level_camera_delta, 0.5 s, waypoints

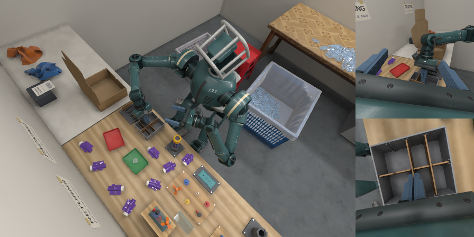R -74 1048 551, 30 90 -31, -71 0 -70, 1. L 58 821 487, -95 7 30, 31 34 89, 110. Base. Camera 1098, 10 87 49, 99 -11 0

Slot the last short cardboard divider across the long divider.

R499487500501505500513 L500500500 B500500500
